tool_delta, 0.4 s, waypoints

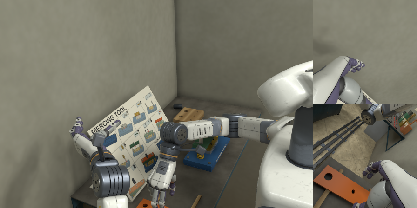R -12 739 768, 0 100 0, -48 0 -88, 68, tips 15 5 124, 24 88 125, 6 89 125, -10 41 66, -21 39 60. L -194 436 772, 21 -13 97, 98 -2 -22, 96, tips 15 12 123, 21 -106 124, 4 -106 125, -13 -107 122, -28 -104 102. Base. Camera 1632, -3 45 89, 100 6 0

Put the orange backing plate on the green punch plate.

R499499549500500500499t500499500i500500500m500500500r500500500l500500500 L500500500
